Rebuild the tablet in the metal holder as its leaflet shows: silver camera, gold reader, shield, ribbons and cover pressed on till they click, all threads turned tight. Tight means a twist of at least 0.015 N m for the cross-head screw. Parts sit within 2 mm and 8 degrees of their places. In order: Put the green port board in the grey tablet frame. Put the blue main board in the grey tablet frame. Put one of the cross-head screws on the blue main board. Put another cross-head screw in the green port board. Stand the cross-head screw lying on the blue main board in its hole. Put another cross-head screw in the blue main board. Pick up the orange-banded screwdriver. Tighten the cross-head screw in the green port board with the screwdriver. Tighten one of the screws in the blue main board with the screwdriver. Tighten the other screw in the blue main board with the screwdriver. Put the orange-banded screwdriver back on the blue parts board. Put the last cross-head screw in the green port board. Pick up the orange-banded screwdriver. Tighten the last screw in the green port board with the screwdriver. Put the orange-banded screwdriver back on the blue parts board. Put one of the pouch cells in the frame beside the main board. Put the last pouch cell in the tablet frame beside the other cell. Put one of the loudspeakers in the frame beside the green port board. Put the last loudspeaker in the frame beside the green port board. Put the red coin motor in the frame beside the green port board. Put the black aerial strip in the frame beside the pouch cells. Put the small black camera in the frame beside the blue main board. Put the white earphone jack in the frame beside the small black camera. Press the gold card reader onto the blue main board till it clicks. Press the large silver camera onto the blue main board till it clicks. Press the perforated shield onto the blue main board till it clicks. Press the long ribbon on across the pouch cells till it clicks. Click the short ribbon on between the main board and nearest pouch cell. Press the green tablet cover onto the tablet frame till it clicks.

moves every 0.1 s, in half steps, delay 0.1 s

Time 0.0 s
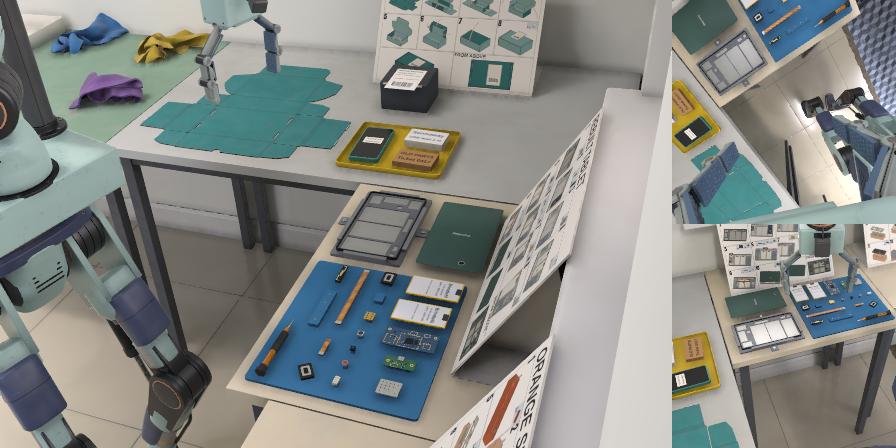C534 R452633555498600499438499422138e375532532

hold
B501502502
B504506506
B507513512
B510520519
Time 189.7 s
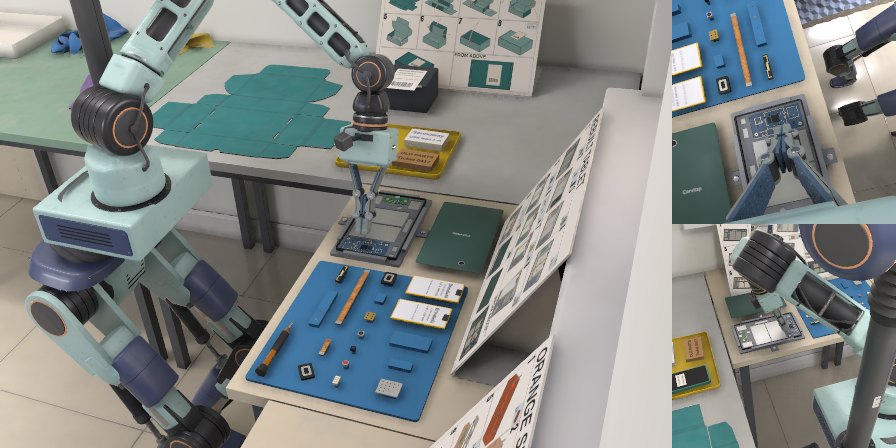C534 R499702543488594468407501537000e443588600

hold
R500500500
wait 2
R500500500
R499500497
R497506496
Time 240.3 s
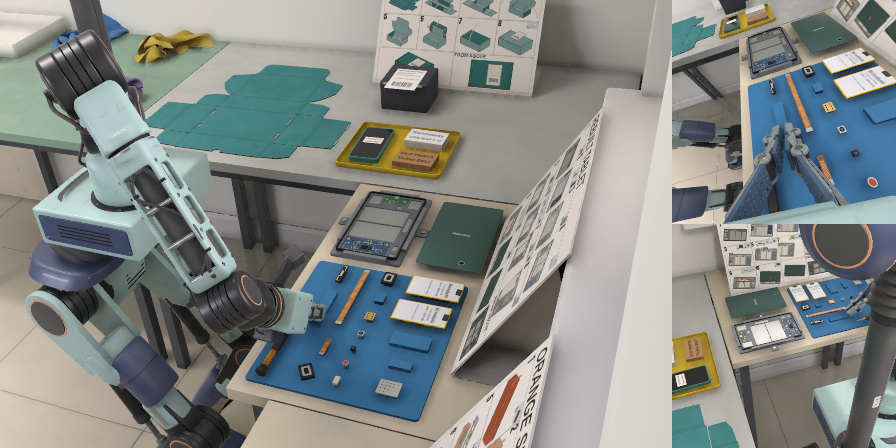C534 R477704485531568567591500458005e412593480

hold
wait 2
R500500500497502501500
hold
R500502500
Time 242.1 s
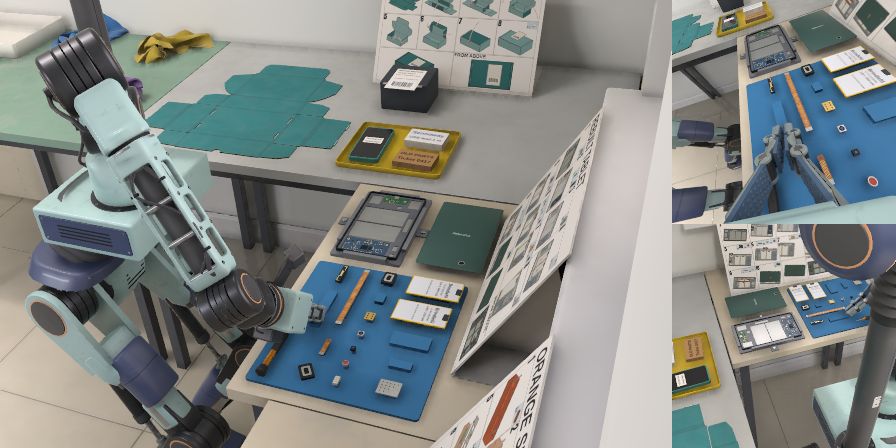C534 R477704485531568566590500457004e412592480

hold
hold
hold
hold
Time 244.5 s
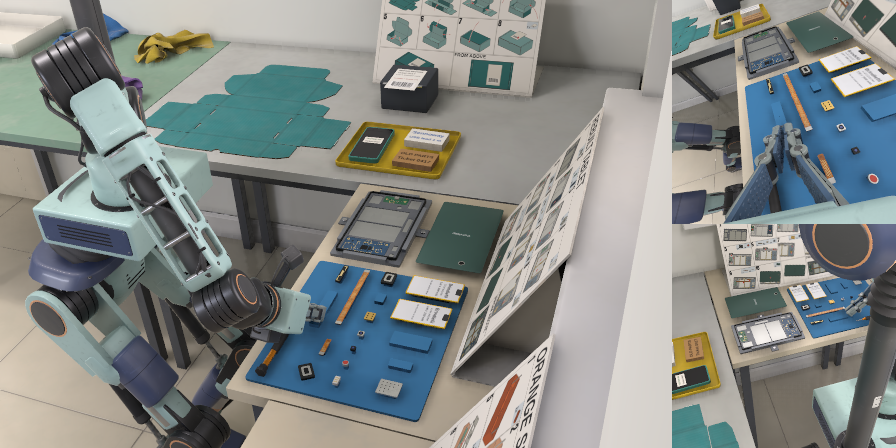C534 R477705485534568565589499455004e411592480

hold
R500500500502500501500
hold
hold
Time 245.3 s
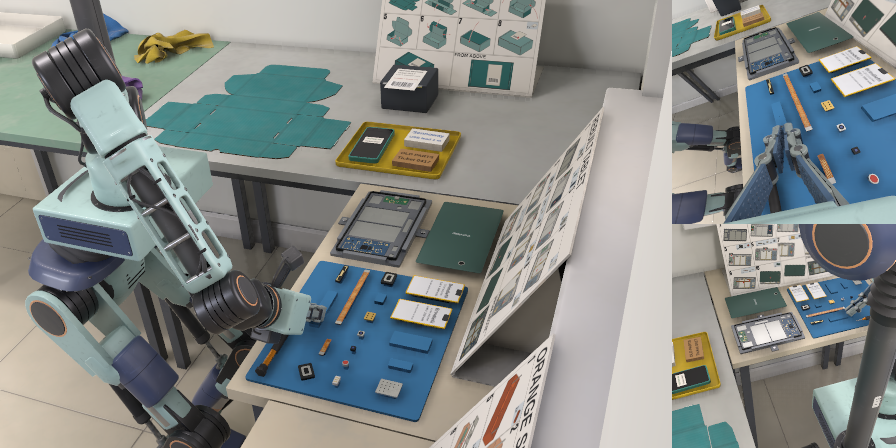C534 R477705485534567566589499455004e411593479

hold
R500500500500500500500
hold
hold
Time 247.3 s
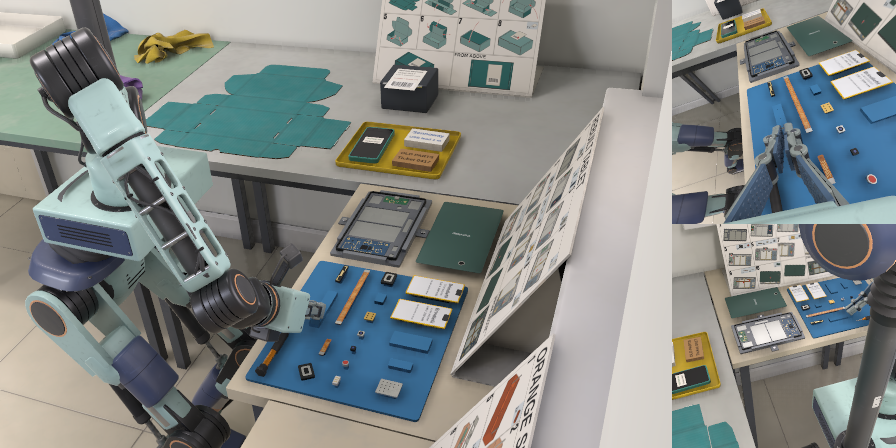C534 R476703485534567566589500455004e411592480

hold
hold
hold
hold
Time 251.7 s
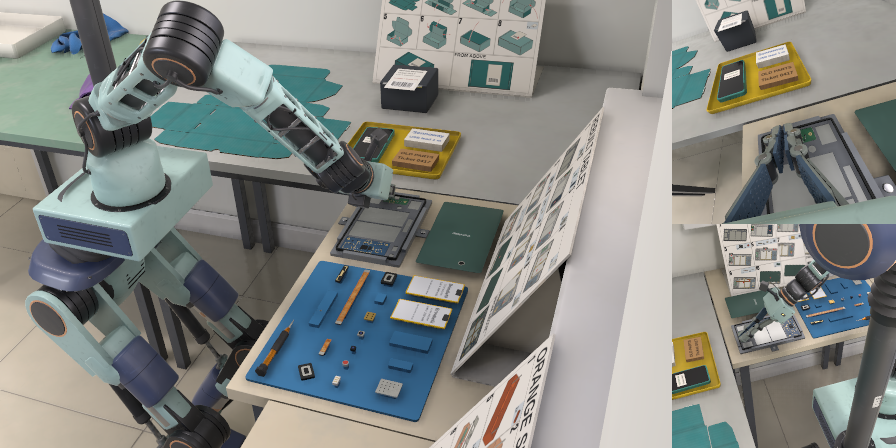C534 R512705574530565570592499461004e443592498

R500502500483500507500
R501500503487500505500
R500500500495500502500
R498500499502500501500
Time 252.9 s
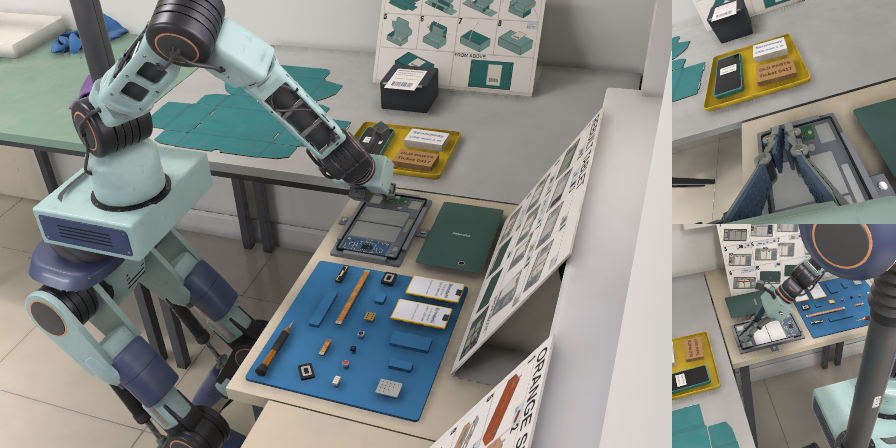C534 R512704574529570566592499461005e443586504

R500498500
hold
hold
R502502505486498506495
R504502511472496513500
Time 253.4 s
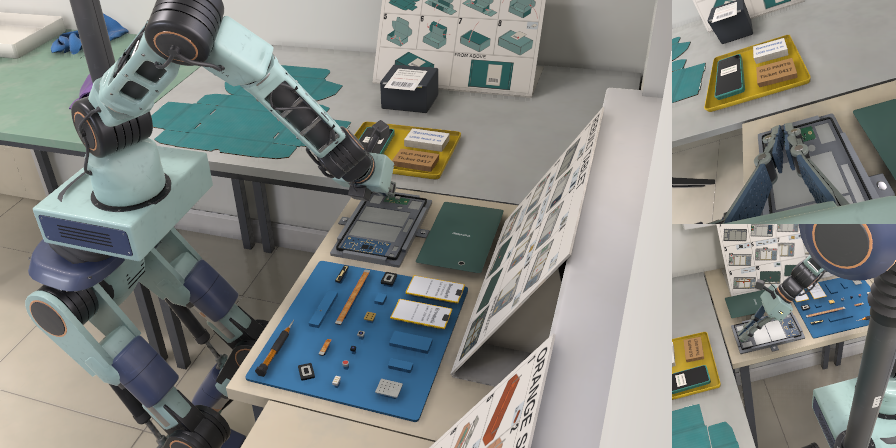C534 R512704574528571565592499460005e444584508

R507498517466498515500
R507496512467498513500
R505498507479498507500
R501504503
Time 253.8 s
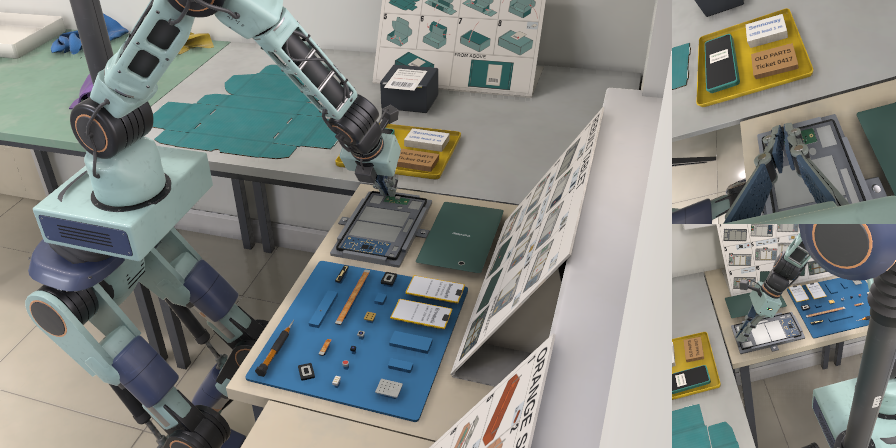C534 R514703577519586547593499463000e447575531

R499506497
R500504500
hold
hold
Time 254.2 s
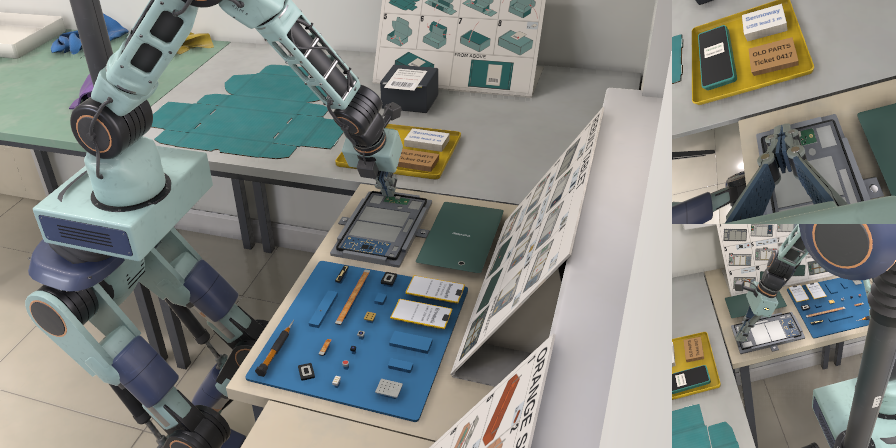C534 R514704577519587546593500463000e447575531

hold
R499500497
hold
R498500495
R498502495
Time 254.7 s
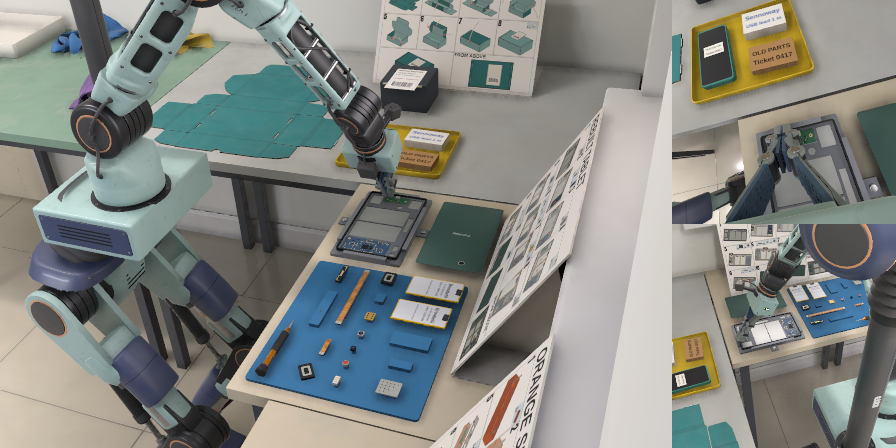C534 R513704576519587546593500463000e447575531

R497500492
R496500489
R496500489
R495500491
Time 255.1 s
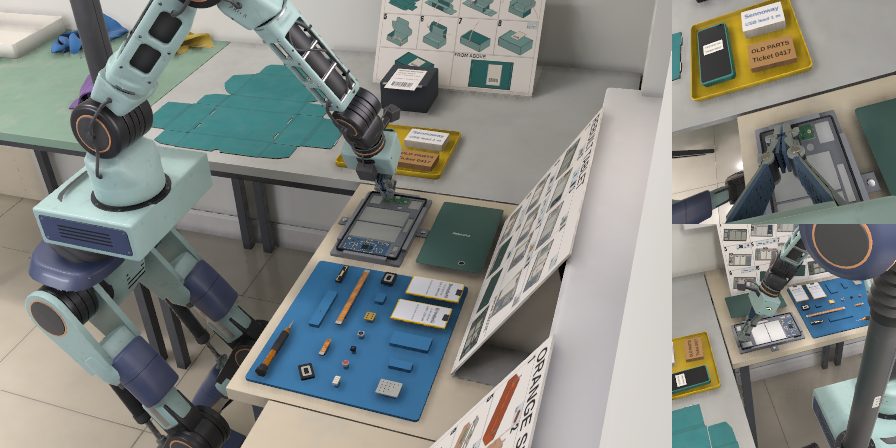C534 R513704574519587546593499463000e447575530

R494500490
R494500488
R496502489
R494502488
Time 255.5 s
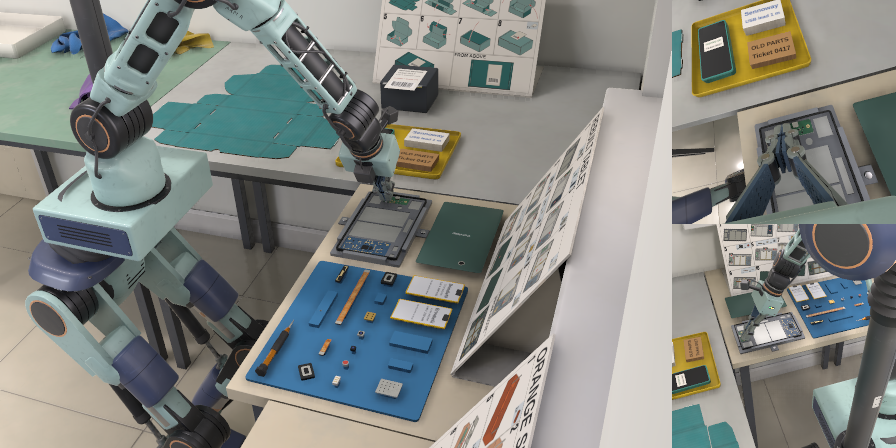C534 R512704572519586546593499463000e446575529

R494502488
R496500489
R496500489
R495500491
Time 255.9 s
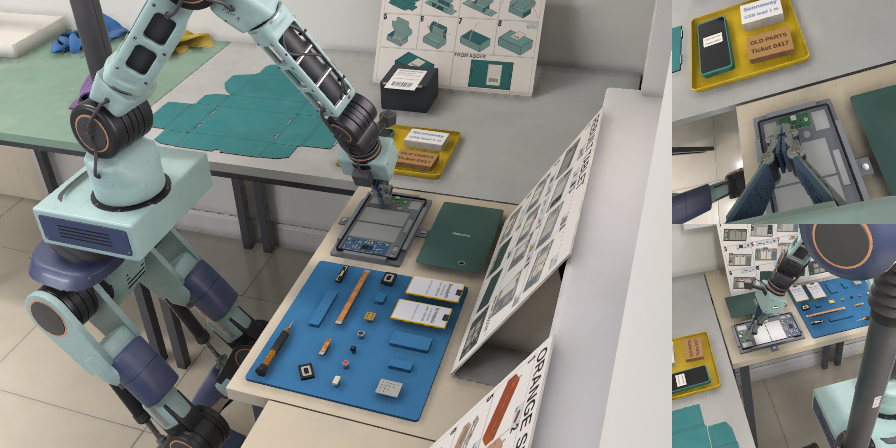C534 R511705570519587546593500463000e445575527

R497500492
R498500495
R500500496
R500500496
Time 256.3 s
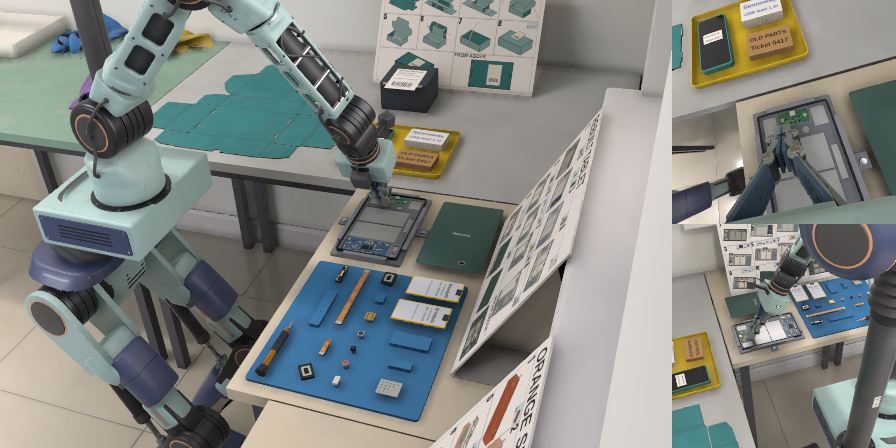C534 R510705568519587546593500463000e444574527

R500500496
R497500496
R497500496
R500500496
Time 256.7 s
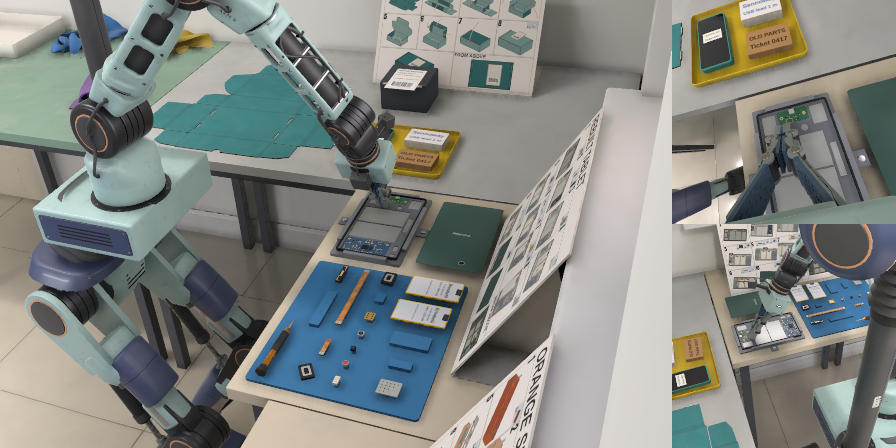C534 R510705567519587546593500463000e444574526

R500500496
R497500496
hold
hold
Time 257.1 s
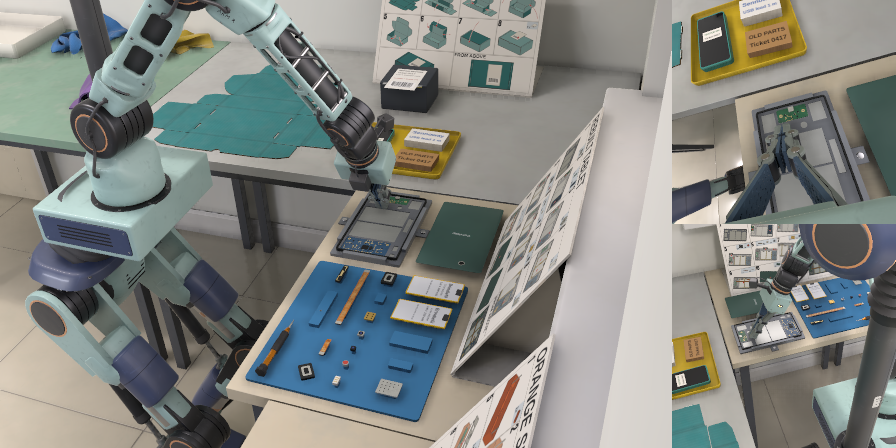C534 R509705566519587546593500463000e444574526

hold
R500494500
R502488501500502500510
R506482514
R510478529
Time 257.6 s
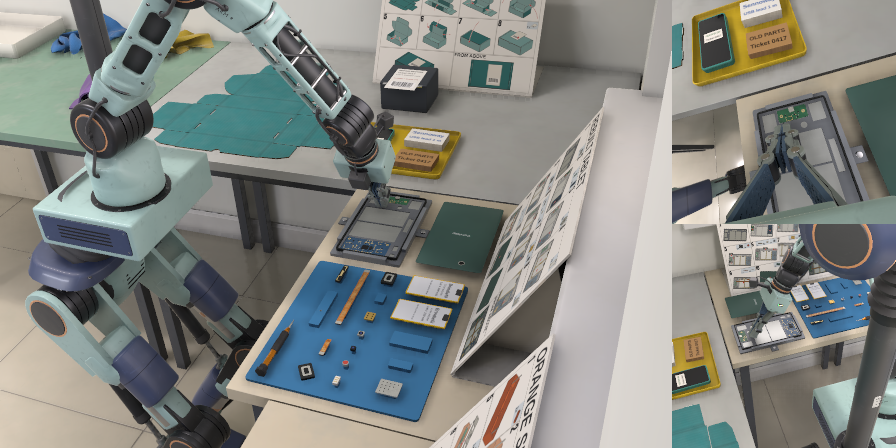C534 R510703567519587546592499462003e443573527

R515486538
R515494538
R510500525
hold
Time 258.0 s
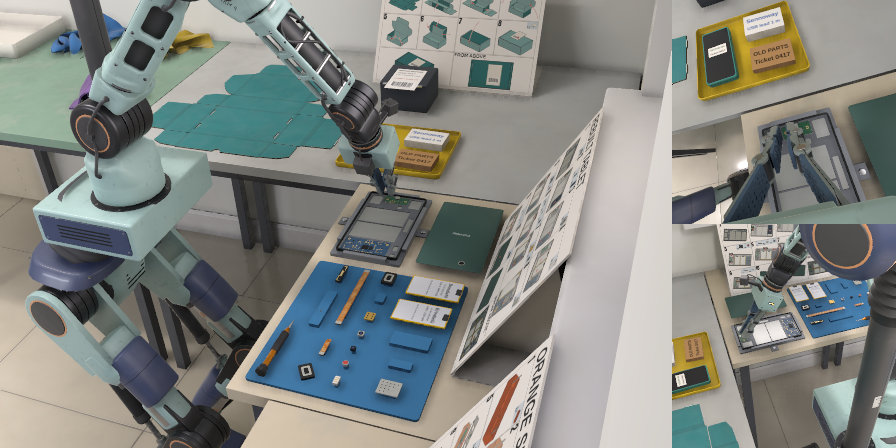C534 R513700575519587546593500462010e444573532

hold
hold
hold
R496504494495498502503
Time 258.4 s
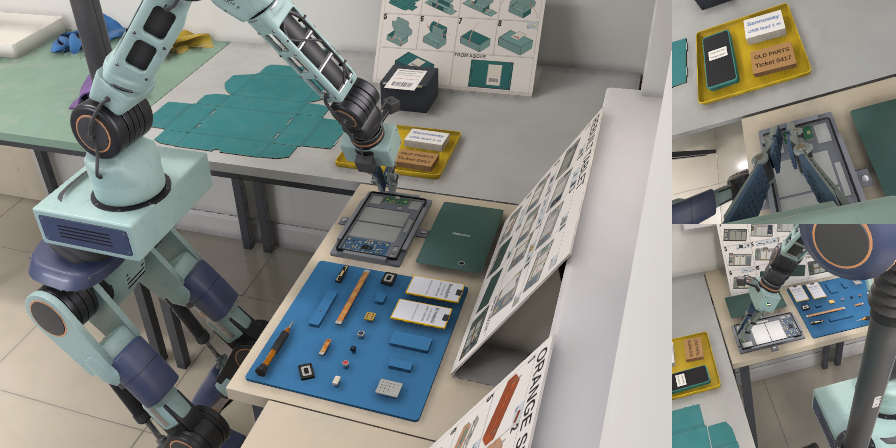C534 R513700575519587546593500462010e444573531

R494508488489498504500
R498514490489498504500
R500516496490500502500
R501512498495500502497
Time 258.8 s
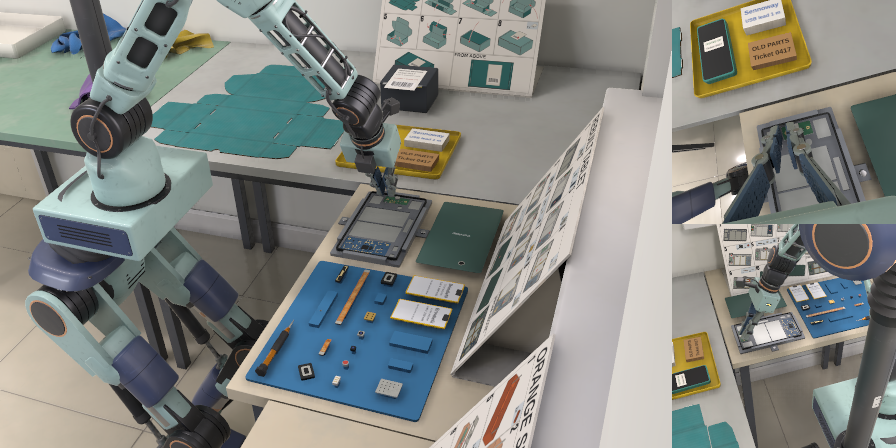C534 R512703573517590541593499463013e445573536

hold
hold
hold
hold
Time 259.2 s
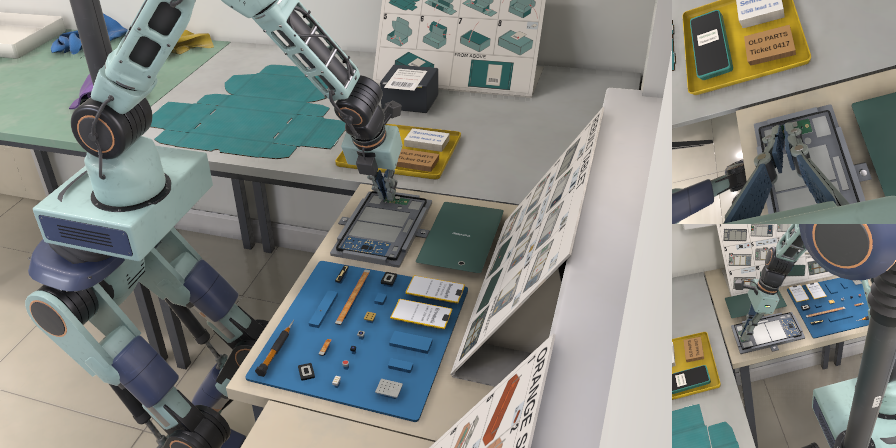C534 R512703573516590539593499463005e446573536

hold
R498500499497500501500
R498500499495500502500
R500500500495500502500
R500502500
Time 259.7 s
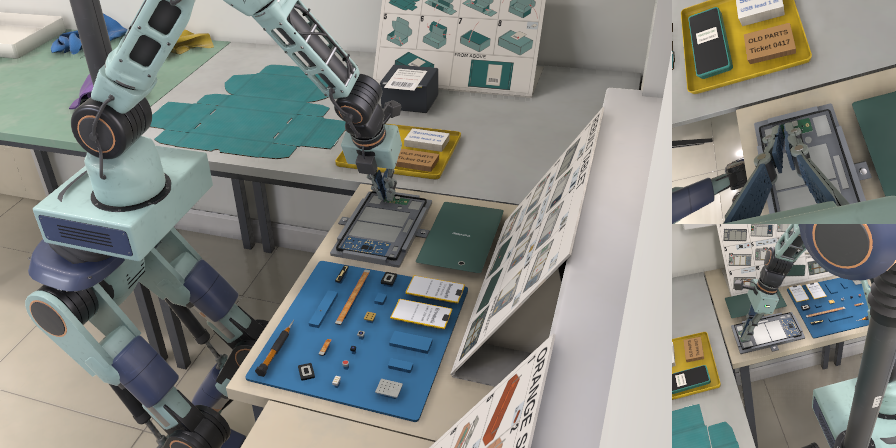C534 R512703573516591537593499463005e446572538

R500504500
R500504500
hold
hold
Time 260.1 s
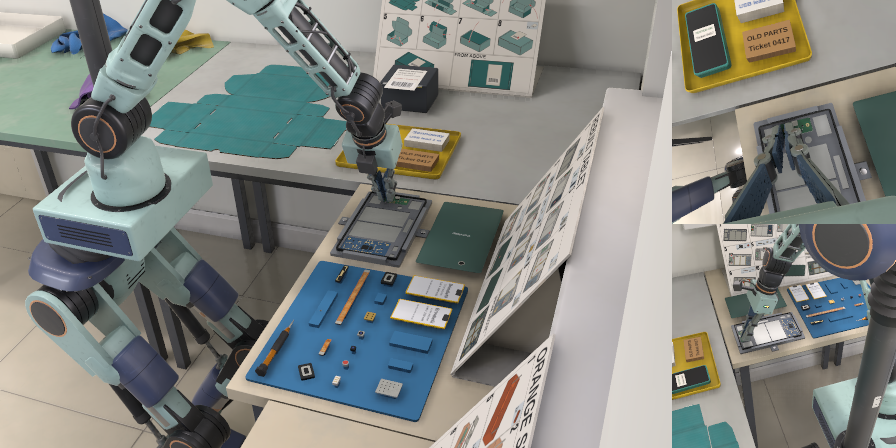C534 R512704573515592537593499463005e446573538

R500500500502496496500
R500500500503492495500
R500500500502494496500
hold
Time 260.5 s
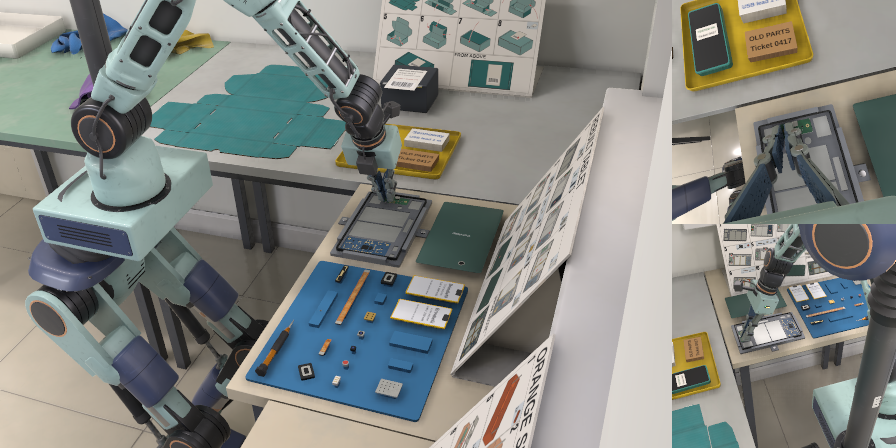C534 R512704573516591538594497467005e446573536

hold
hold
R500502500499500502500
R500502500498500504500
R500500500496498503500
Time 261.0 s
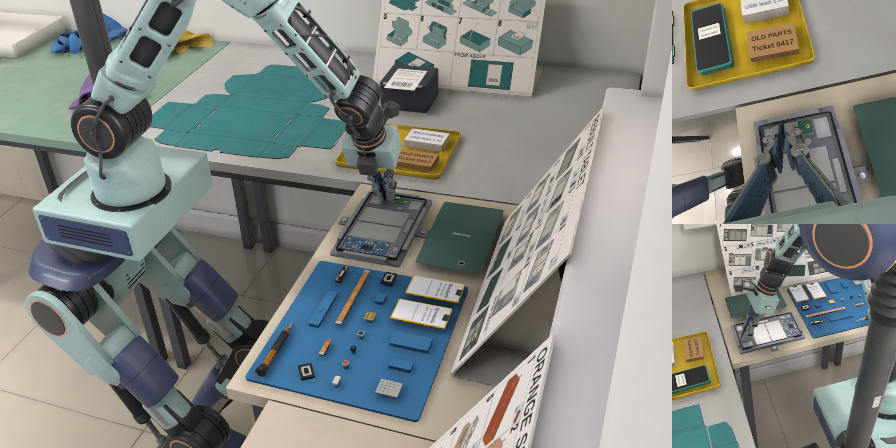C534 R512704573515591538594498467005e446573537

hold
R500500500500500500500
R501500498
hold
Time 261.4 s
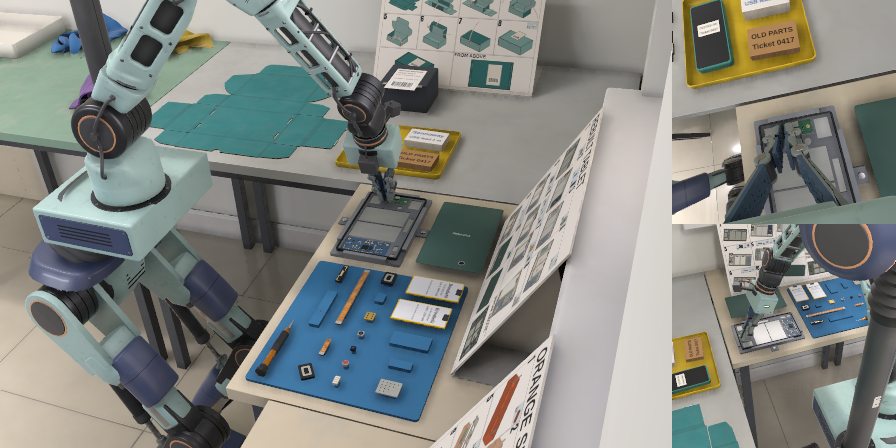C534 R512704573515592537595498468005e446573538

R500500500
R500502500
R500506500
hold
hold
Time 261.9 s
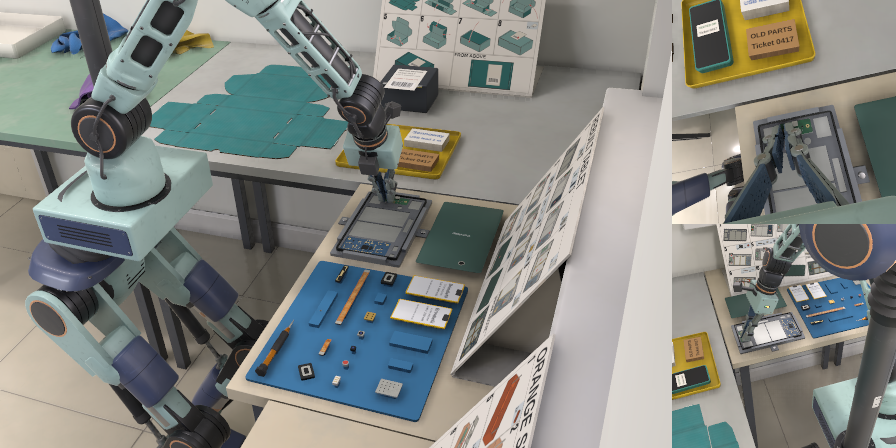C534 R512705573515592537595498468005e447573537

hold
hold
hold
hold
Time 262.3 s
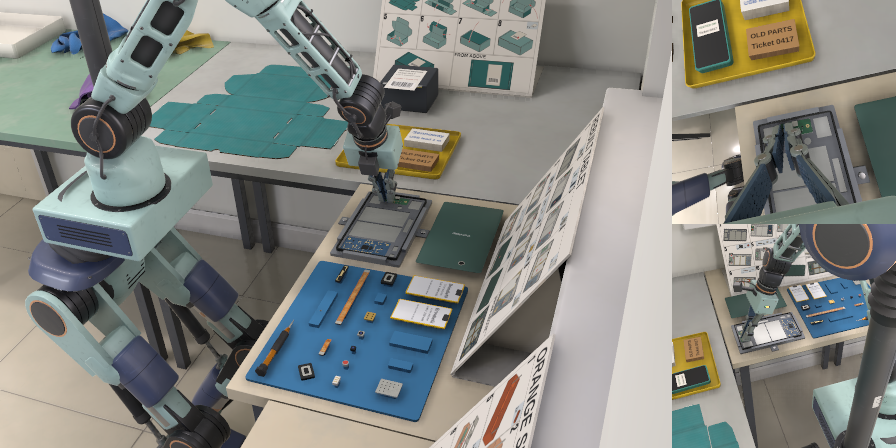C534 R512705573515592537595498468005e447573537

hold
hold
R499500502
R500498500
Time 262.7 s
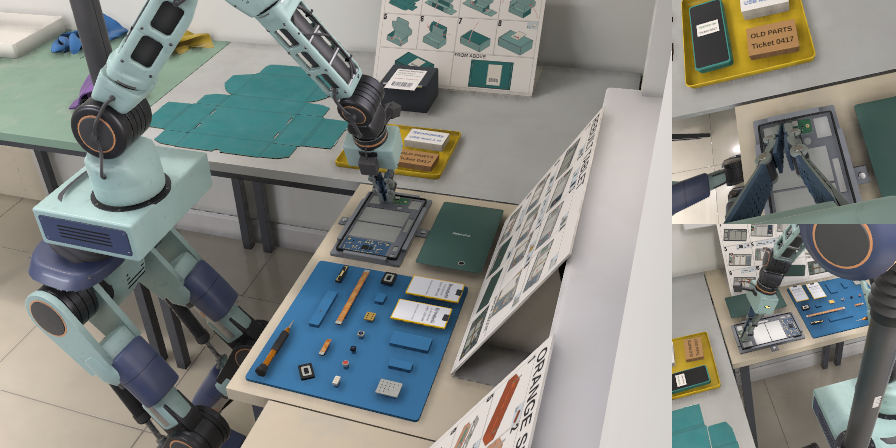C534 R512705573515592537595498468004e447573538

R500494500
R500492500
hold
hold
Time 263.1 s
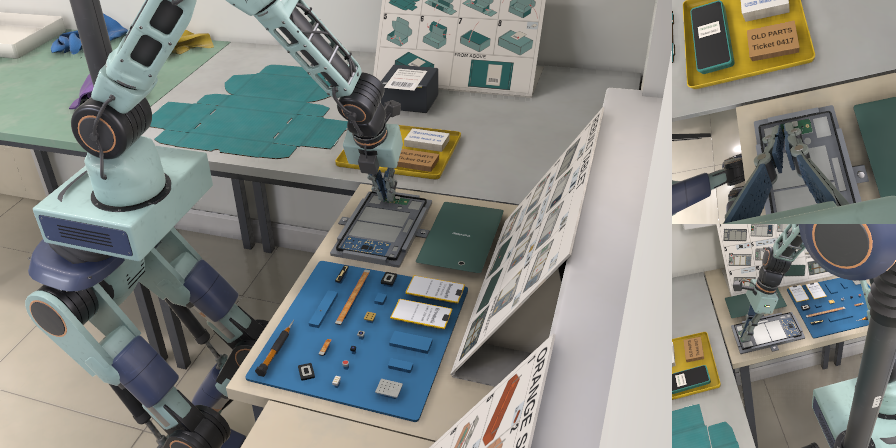C534 R512703573515592537595498468005e446573538

hold
R499500497513506495500e498506468
R497500496526510493500
R498500495527510491500
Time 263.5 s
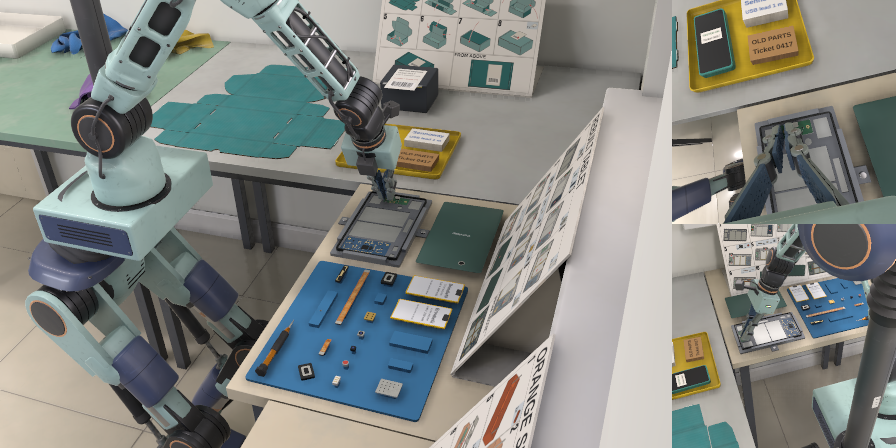C534 R512704572519587545593499464005e445574531

R501500498521508493500
hold
hold
hold
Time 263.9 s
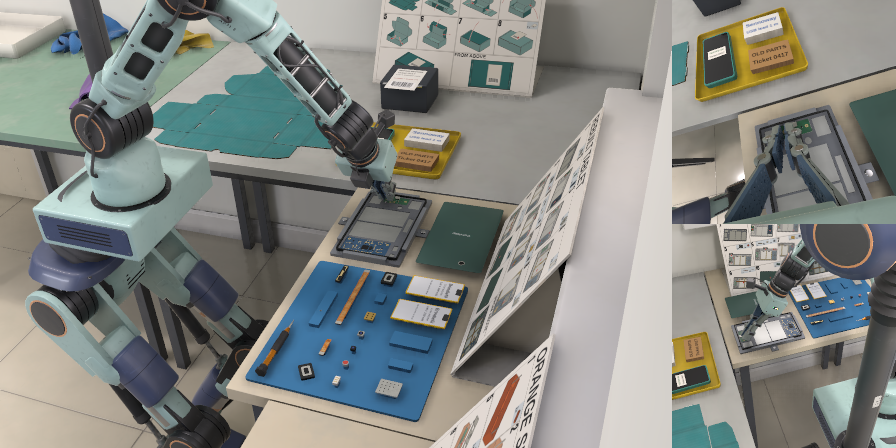C534 R512704572523582552592499461005e444576522

hold
R499500497
hold
hold
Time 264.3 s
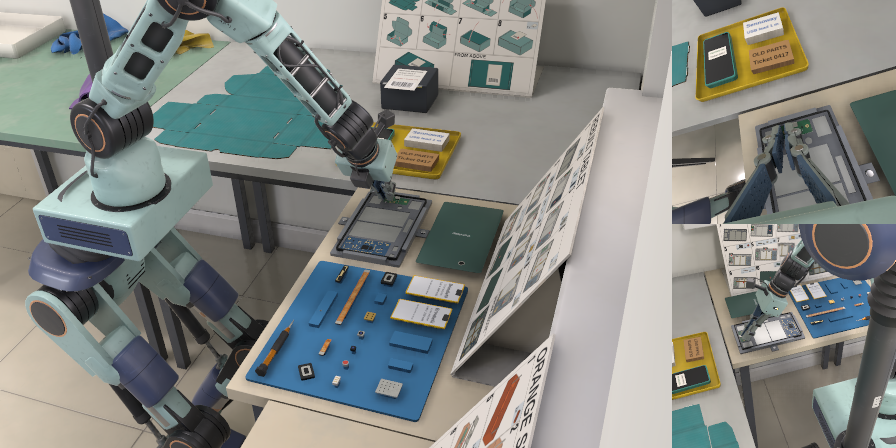C534 R512704572523582552592499461005e444576522

hold
R500500500501500498500
R500500500502500496500
hold
hold
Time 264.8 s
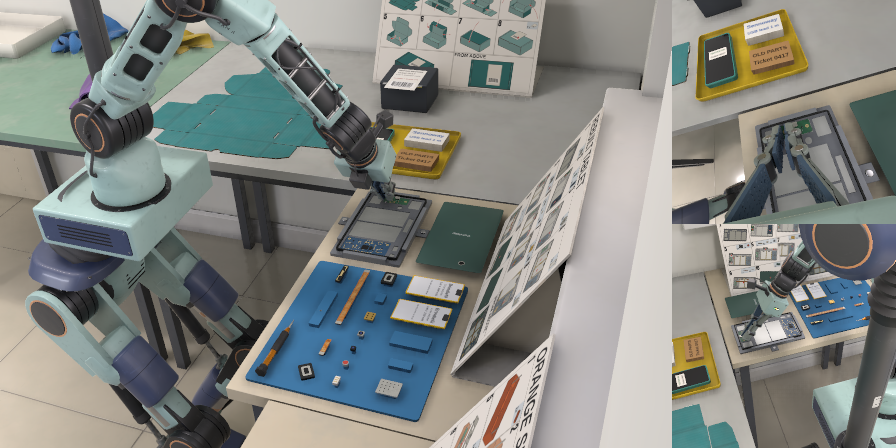C534 R512704572524582553592498460005e444577520

R502500501
hold
hold
R500500500501500498500
R500500500502500496500
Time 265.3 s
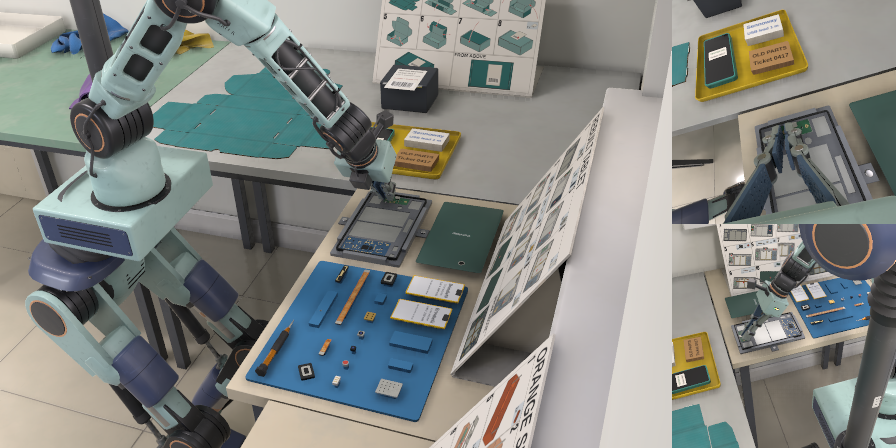C534 R512704572525581553592498461005e444577520

hold
hold
hold
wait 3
R500500500501500503500
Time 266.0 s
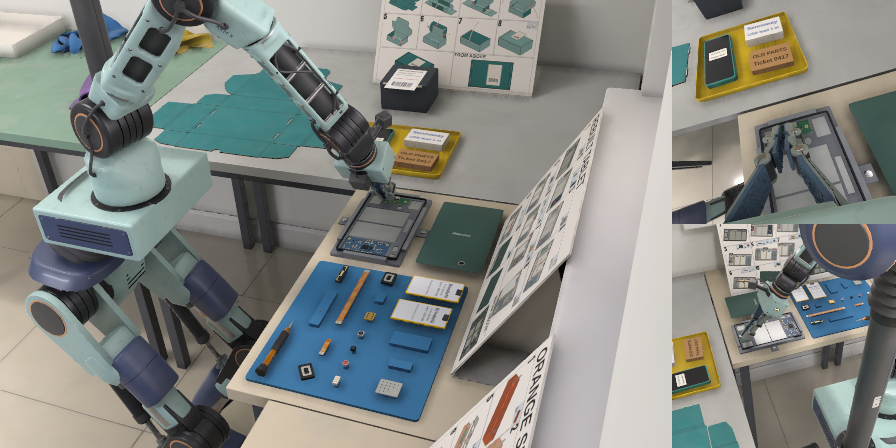C534 R512704572525581553592497461005e444577519

hold
hold
hold
hold
R500500500497500501500
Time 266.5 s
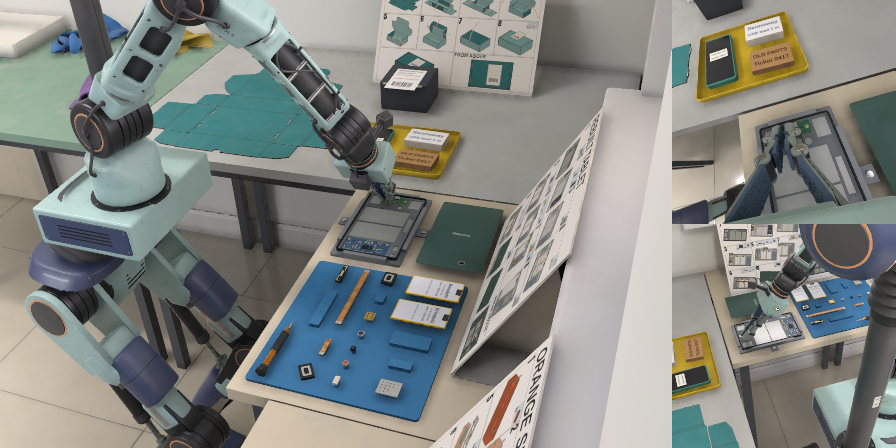C534 R512704572525581554592498461005e444577519

R500500500496500500500
hold
R500502500
R500504500
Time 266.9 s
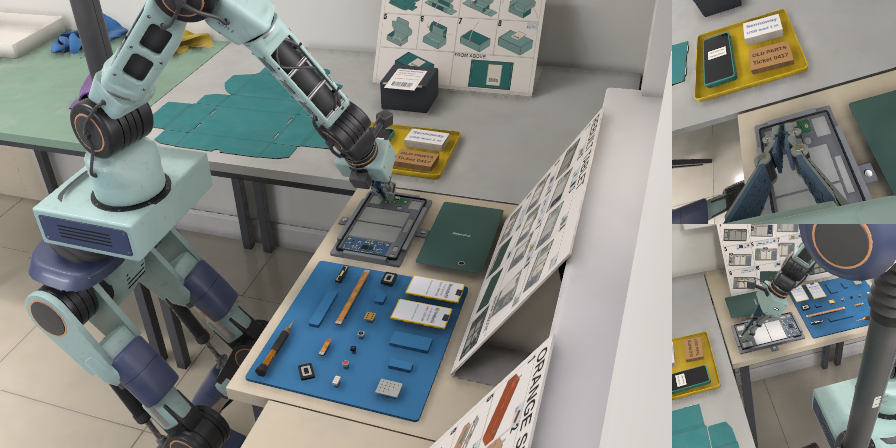C534 R512704572525582552592498461005e444577521

R500504500
R500502500
hold
hold
R500500500502500501500
